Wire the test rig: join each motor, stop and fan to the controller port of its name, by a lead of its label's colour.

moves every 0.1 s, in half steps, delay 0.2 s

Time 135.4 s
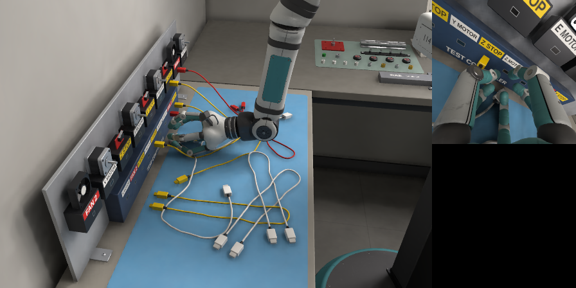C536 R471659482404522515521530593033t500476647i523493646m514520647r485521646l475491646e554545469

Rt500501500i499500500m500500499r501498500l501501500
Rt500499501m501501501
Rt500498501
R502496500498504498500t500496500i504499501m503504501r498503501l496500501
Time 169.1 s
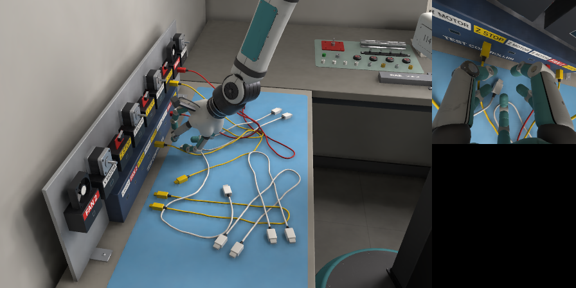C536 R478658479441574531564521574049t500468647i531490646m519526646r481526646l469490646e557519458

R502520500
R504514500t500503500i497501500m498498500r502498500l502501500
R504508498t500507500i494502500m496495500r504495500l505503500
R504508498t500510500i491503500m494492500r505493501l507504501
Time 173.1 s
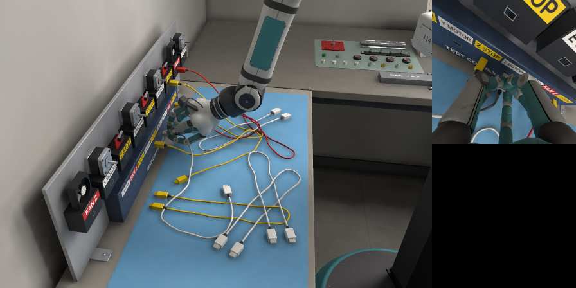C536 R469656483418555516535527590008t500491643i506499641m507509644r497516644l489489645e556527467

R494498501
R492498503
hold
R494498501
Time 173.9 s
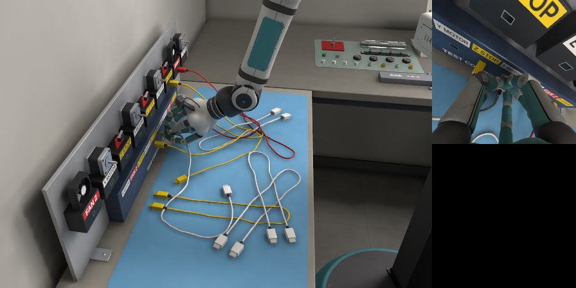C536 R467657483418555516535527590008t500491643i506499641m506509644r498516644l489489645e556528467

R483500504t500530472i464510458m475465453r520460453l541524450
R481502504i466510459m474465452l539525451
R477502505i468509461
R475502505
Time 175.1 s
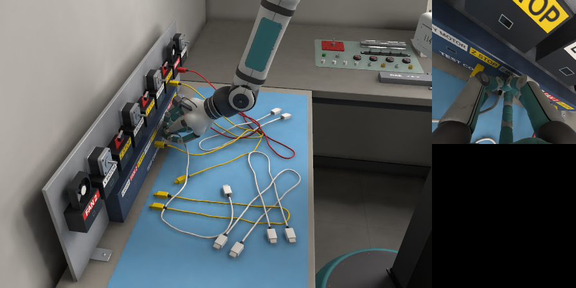C536 R465657483418555516535527589008t500492643i503501639m508509644r500516643l492489643e555528467

Ri477506477r513467471l529521470
Rt500519485i479505481m480474473r511469475l527520474
R498498502t500514490i485503488m484479481r508475482l521517482
Rt500511493i490502492m487483486r505478487l517516486
R500498502t500509495i492501495m488486489r503481490l514514490
R502498502t500507496i494501496m490488490r501483491l511513491
R502500502501500508500t500506496i496500497m490489491r500484492l510512492
R502500500502500514500t500505497i497500498m491491493r500486494l509512493
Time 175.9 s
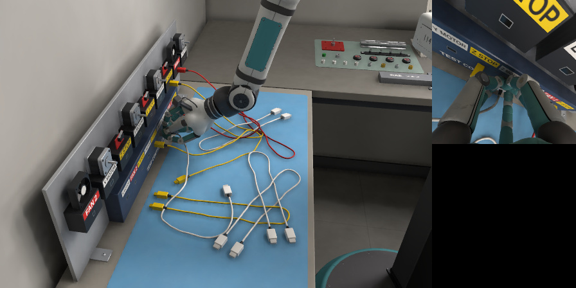C536 R465656483418555516535527590009t500491644i504500640m509509645r499516644l491489644e556528467

R504500500504500519500t500504498i498500499m492492494r499487495l508512494
R504500500504500521500i498500499r501488495l509510494
R506498501502500518500t500500499i503498501m495496496r499492497l505508496
R508496499502500514500t500491501i512495504m501505499r493499500l495505499
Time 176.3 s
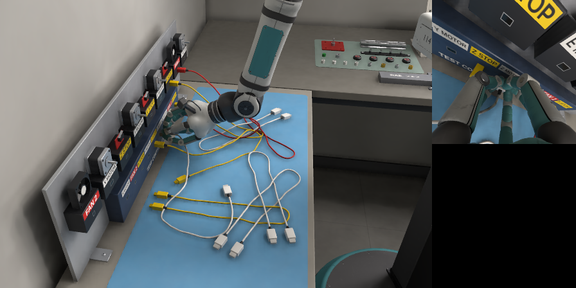C536 R465656483413545517532529590010t500490644i505499640m509509645r498516645l489488645e555531467

R512496499501500508500t500486502i518493506m505510501r489505501l489503501
R516496498t500494503i510496506m502504502r493498502l497503501
R523492497t500496501i507498503m503504502r494500501l495503501
R527486495t500497501i504499501m502503501r494500501l495504501
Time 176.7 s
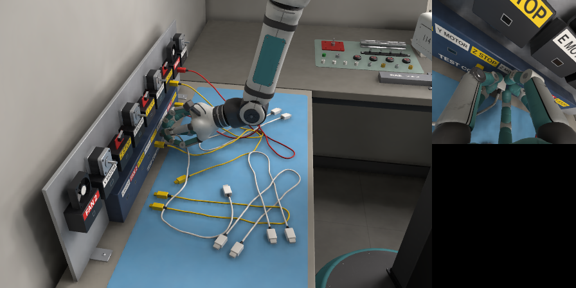C536 R467656483409538517530531590024t500480645i517494645m511515645r491519646l482489646e554535467

R540472488500504498500t500493500i507498500m504506500r494505500l492502500
R551458476502510496500t500491500i510497500m506508500r494507500l491499500
R560454455505522493500t500491500i509497500m506508500r496507500l492497500
R566458437507534489500m504505500
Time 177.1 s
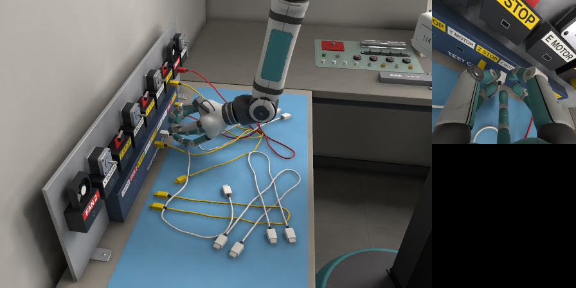C536 R475650480410539520533530590037t500473647i525492646m515521646r483521647l475493647e555527464

R560468430507540489500
R552480432507544491500
R546490435505546493500
R540494434500548496500
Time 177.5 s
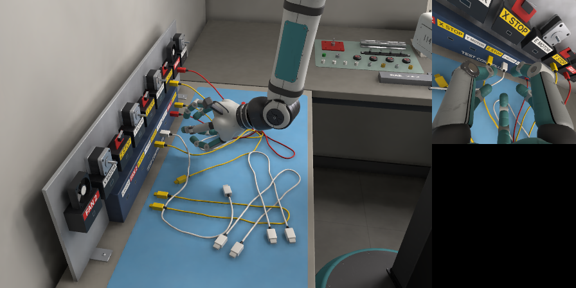C536 R487644469420543542555523581048t500467647i530490647m519526647r481526647l469490647e557518448

R536498436496550498500
R534504435490552497500
R534510433482554496500
R534518431476556495500
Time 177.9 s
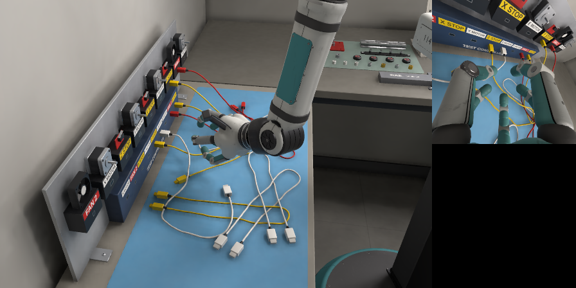C536 R495643455441546566580522556049t500467647i531490647m519526647r481526647l469490647e561517426

R535532427472556495500
R530544433471550493500
R519550454477536493500
R508542479486520496500
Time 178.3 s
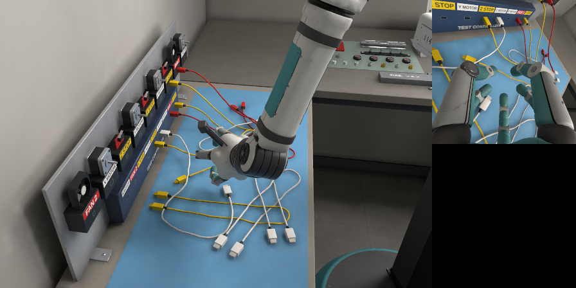C536 R503649440471560575595525516049t500467647i531490647m519526647r481526647l469490647e565521416

R503524494
R502504500498502500500
R502498500
hold
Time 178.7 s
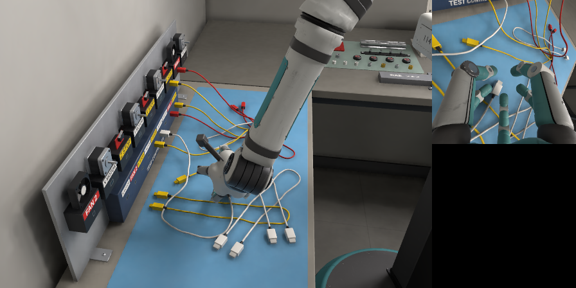C536 R505657436483566573597523502049t500467647i531490647m519526647r481526647l469490647e564527414

R504502504
R507510507
R509518507
R507522505
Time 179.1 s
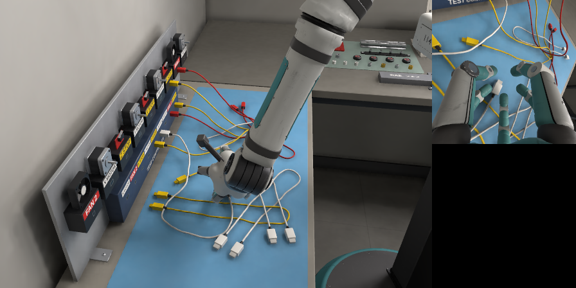C536 R506657436483567573597523502049t500467647i531490647m519526647r481526647l469490647e564528414

R504524502
R502520502
R502514502t500503500i497501500m498498500r502497500l503501500
R502510502t500507500i494502500m496495500r504495500l506502500
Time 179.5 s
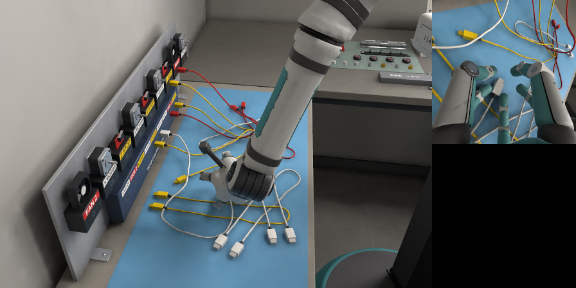C536 R507662436483567573597523502049t500467647i531490647m519526647r481526647l469490647e563531413

R502510502t500509500i491503500m494493500r505492500l508503500
R504508502t500511500i490503500m494491500r506491500l509505500
R504506504t500511500i489504500m493491500r506490500l510506500
R506506505t500503499i497501499m498497499r501496499l502504499
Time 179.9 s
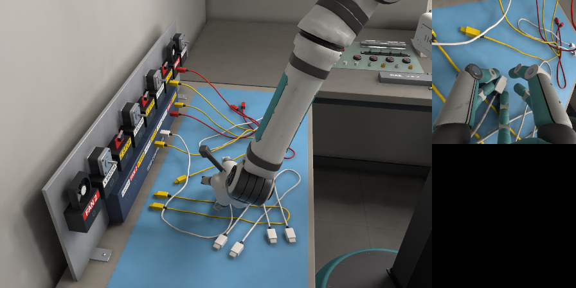C536 R506664435482567572597524502034t500475647i524492647m515521647r486521647l477490647e563533413

R506506505t500509496i487504494m492489494r507487493l514508493
R506506505t500516491i477507486m486481486r514477484l525513484
R506506505t500522487i471509479m482475479r518470477l531517477
Ri478507483m487481483r513473479l526517479
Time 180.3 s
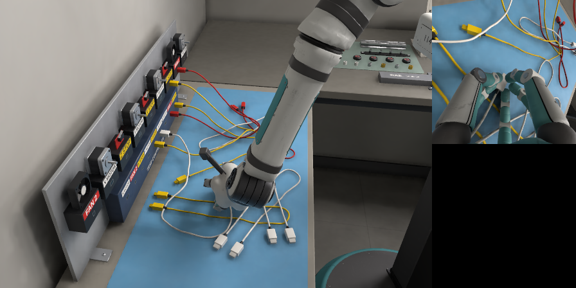C536 R506665434482567572597524502015t500485644i513496644m508511644r493517646l484489646e563534413

hold
R504502504i481506485m487482484
R502500504
R502496504
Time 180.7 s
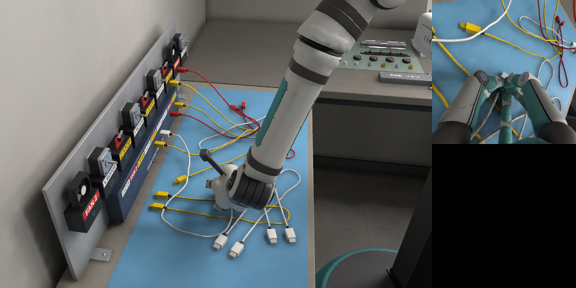C536 R507666435483567572597523502007t500490643i507498641m506508642r497514644l489488644e563535412

R504490504
R504480504
R502472502
R500468500
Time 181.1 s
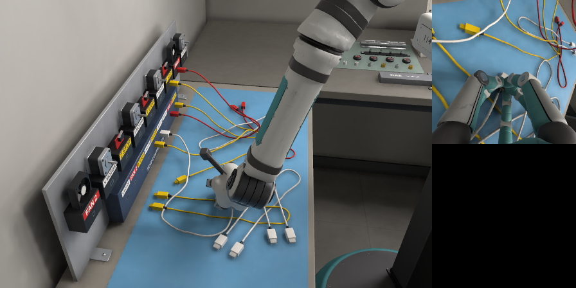C536 R507664435483567573597523502007t500490642i507498641m505508642r497515644l489488644e563533413

R500474500
R502486502
hold
R502498502
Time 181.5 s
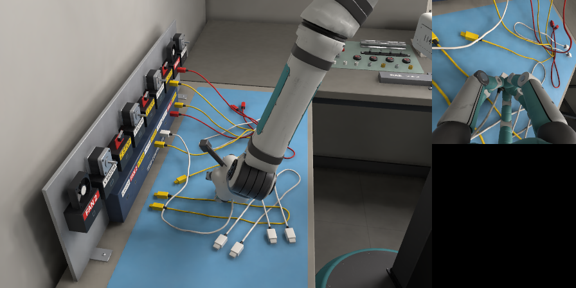C536 R507659435483567573597523502007t500491642i507498641m505508642r497515644l489488644e564529413

hold
hold
R502470518502496500500
R503444541506490501500l524518481
R507434575512482501500
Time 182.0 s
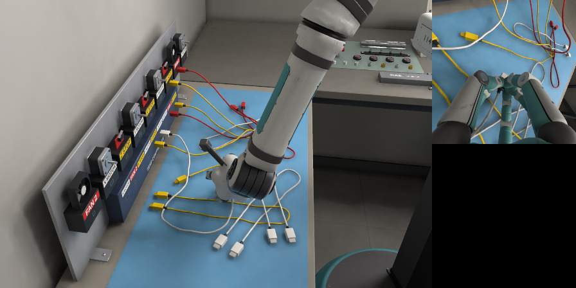C536 R507659435483566573597523502007t500491642i507498641m505508642r497515644l489488644e564529413

R508442606516474502500
R506450623518466500500l524518480
R505460629516460498500r512473479l522519481
R506468625510458499500
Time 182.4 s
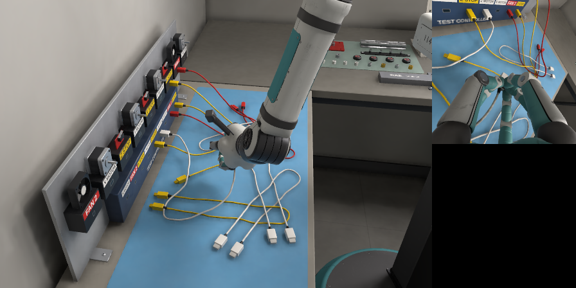C536 R508645453470560575595523520007t500491642i507498641m505508642r497515645l490487644e564516420

R504474619504460500500
R501476613498464502500
R499480611494466503500
R497484610489468505500
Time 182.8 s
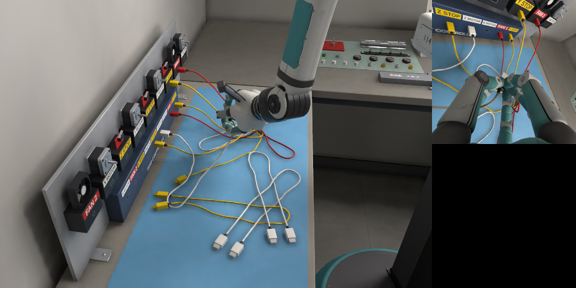C536 R508639479450556566585520548007t500491642i507498641m505508642r497515645l490487644e563506438

R496486608489470507500l522520480
R494484608489472509500
R489486610489472509500
R485488613491472509500
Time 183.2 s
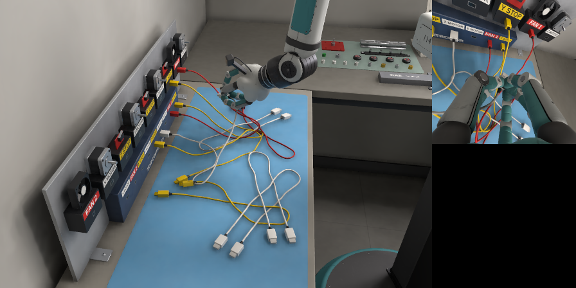C536 R507636502435558549572527564007t500491642i507498641m505508642r497515645l490488644e566500464

R480490619495468509500
R476490622501466510500
R466494623507466509500
R454496621513468510500
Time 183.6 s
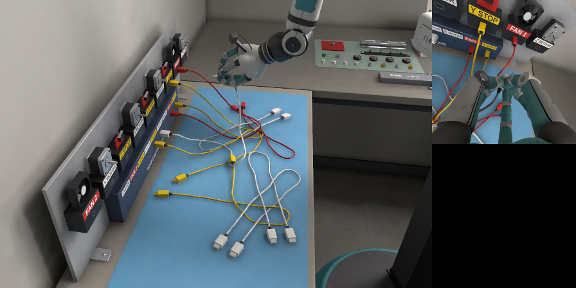C536 R503634527422555530555535576007t500491642i507498641m505508642r497515645l490488644e575501490

R448498603515472508500
R443500578515478508500
R442500550511486507500
R446502528507492505500
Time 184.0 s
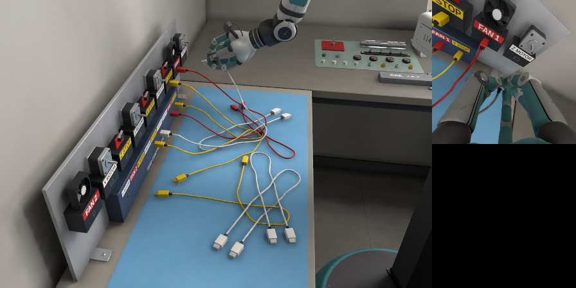C536 R492633551414548517535531589007t500491642i507498641m505508642r497515645l490488644e581511507

R465500510l522521481
R486498500
Rr513473479
Rl522521480
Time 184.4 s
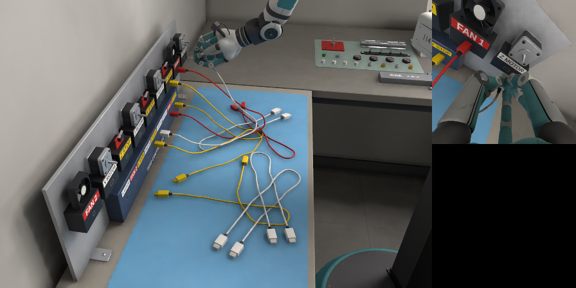C536 R483634557412545515529527592007t500491642i507498641m505508642r497515645l489488644e579520510

hold
hold
Rt500513491
R503496494r513473478
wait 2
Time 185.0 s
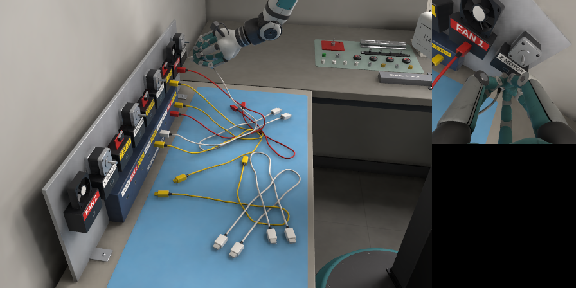C536 R483634557412545515529527592007t500491642i507498641m505509642r497515645l489488644e579520510

hold
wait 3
R496496500502500498500
R492496501
R490496501502500498500
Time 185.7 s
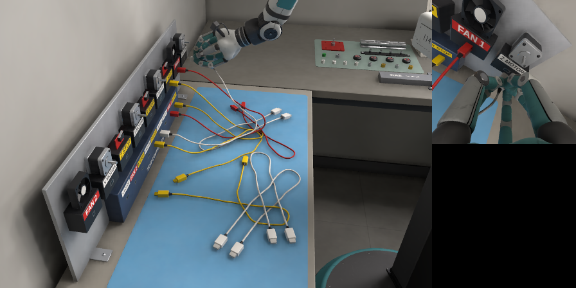C536 R482634557412546515529527592007t500491642i507498641m505509642r497515645l489488644e579520510

R494498499
R494498497
R494498499m487481483
R494496499
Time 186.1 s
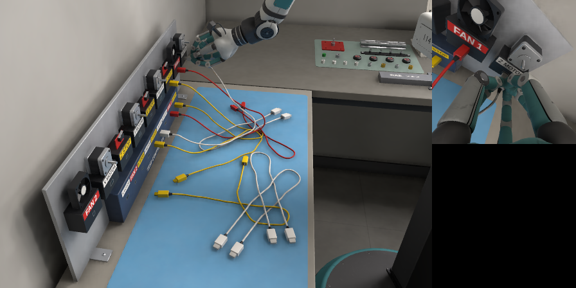C536 R480634557413546515530526592007t500491642i507498641m505509642r497515645l489488644e578520509

R492496499
Rl521521480
hold
R496498500
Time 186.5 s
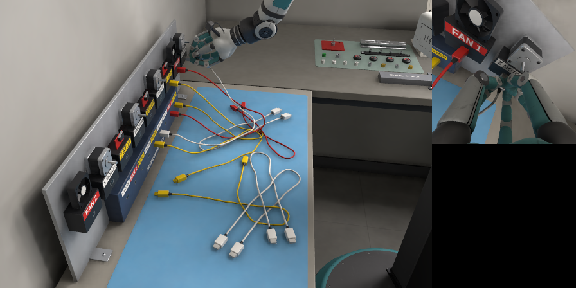C536 R479634557413546515530526592007t500491642i507498641m505509642r497515645l489488644e578521509

hold
R496498500500500502500t500517487i477507480m484477477r516469472l526523475
R494498499501500506500t500527476i466510462m478468459r522460452l536528456
R494498499501500510500t500528474i465511460m477467457r522459450l537528453
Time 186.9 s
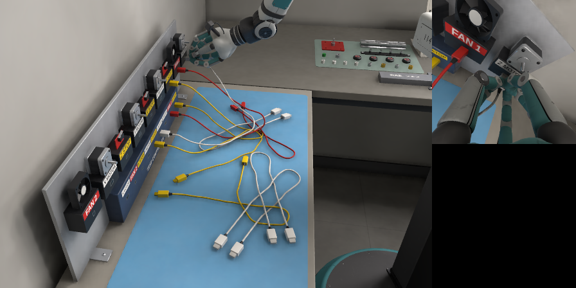C536 R479634557413546515530526592007t500491642i507499641m506509642r497515645l489488644e578521509

R494500499501500508500m477467456l538525452
R492500501i469509464r519459452l536525454
R488498501m474467455
R482498502
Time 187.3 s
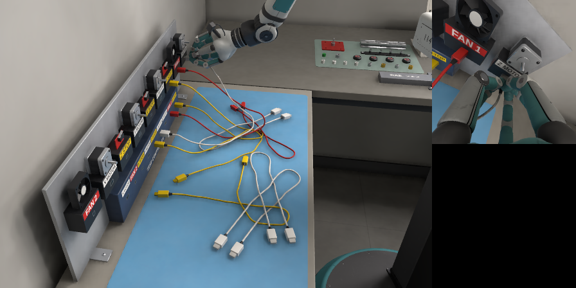C536 R479634557411542516529527592007t500492641i502501638m508509643r501515644l492489643e577523509

R477500503
R477500503
R477500503
hold
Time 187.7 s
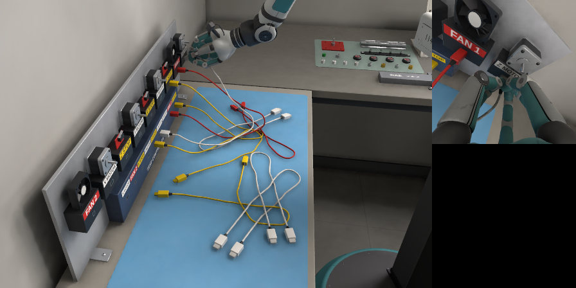C536 R478634557411542516529527592007t500492641i502501638m508509643r501515644l492489642e577524509

R484500502
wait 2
R492498501t500525478i473508470m476469461r517461458l533524461
R500496500t500523481i475507474m477470465r515463462l532523465
R502496500t500522483i476506476m478472468r515464465l530522468
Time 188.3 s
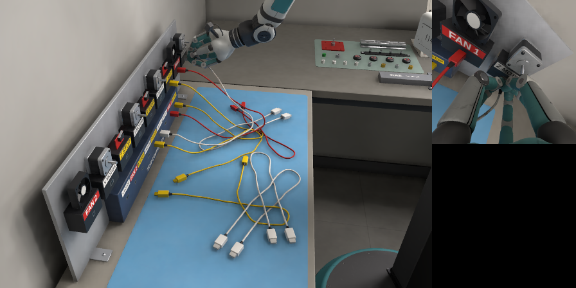C536 R477634557411542516529527592007t500492641i502501638m508509643r501515644l492489642e577524509

Rt500521484i478506478m478473470r514465467l529522470
Rt500520484i478506479m479474471r513466469l528521471
Rt500519485i479506480m479474472r513467470l527521473
Rt500517487i482505483m481477476r511469474l525520476
R498498498t500512492i488503490m485482483r507474482l519517484
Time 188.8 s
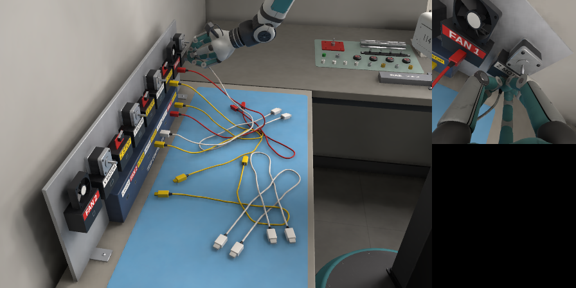C536 R478634557411542516529527592008t500491642i502500638m508508643r501515644l492488642e577523509

Rt500509494i492502494m487486487r505478486l515515488
Rt500507496i495501496m489488490r503480489l511514491
R502498498498500502500t500505497i497500498m490490492r501482491l509513493
R502500498489500509500t500504498i498500499m491492493r500484492l508512494
R502500498480500514500t500503498i499500499m492493494r500485493l508512494
R502500500476502517500i499500500m492494495r499486494l507512495
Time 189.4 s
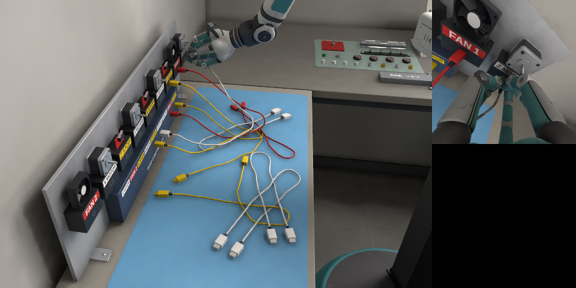C536 R478634557410542516529527592009t500490643i504499639m509508644r500515644l491488643e577524509

R502500500474502517500t500503498i500499500m492494495r501488494l507509495
R504500498476502517500t500499500i505498502m495498497r498492497l503508497
R506500499480502514500t500492502i513495505m500506500r492500500l495505500
R510500497487502509500t500487503i519494507m504511502r488506502l489502502
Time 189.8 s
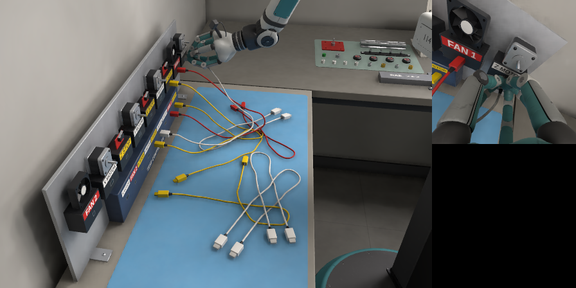C536 R478634557406532510525547584010t500489643i504499640m510508644r500515644l489488644e578530513

R517498494t500494503i512496507m501506503r491502503l494505502
R523498493t500495501i508498503m503506502r490503503l493502501
R529494495i504499501m502503501r491502502l496502501
R541484493498506500500t500494500i506498500m503506500r492503500l494499500
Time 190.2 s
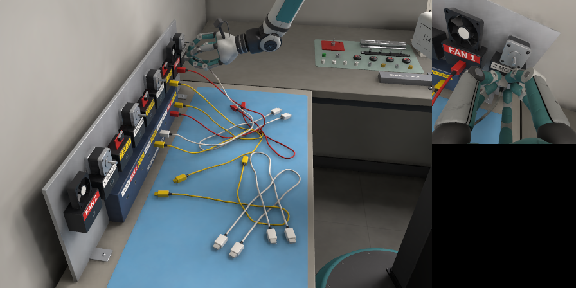C536 R479634557404528508523555580026t500478646i519494646m513516646r493520645l481491646e579530513

R556476486494514497500t500491500i509497500m505507500r494505500l492498500
R573470476489532495500t500491501i508497500m505507500r496505500l492497500
R586470470485550490500
R587478464489556489500t500498500i503499500l497499500
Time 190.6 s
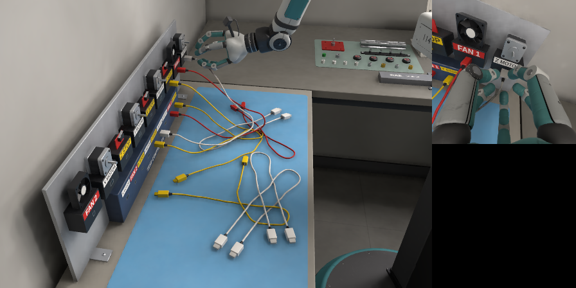C536 R490631555406529515530557576041t500471646i527491646m516522646r483523647l473491647e581519512

R579490463493556487500
R570498466498556484500
R564502467502554482500
R560506465504552482500
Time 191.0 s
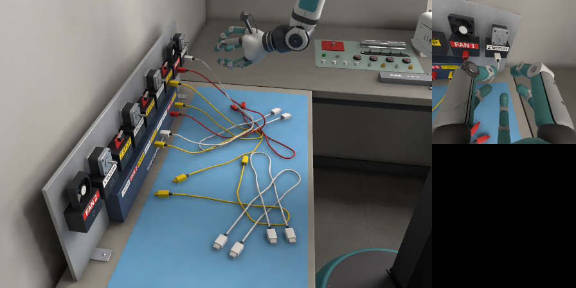C536 R506628549419538544558559556048t500468647i531490647m519526647r481526647l469490647e580507503

R558508466504552482500
R554510466504554482500
R552516466502554484500
R550520466500556486500
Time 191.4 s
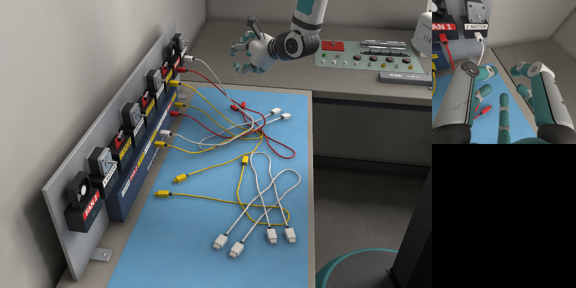C536 R520629543446546571582549530049t500468647i531490647m519526647r481526647l469490647e573501488

R550522468497558488500
R548524467493560491500
R548530467487564494500
R546534467482568496500
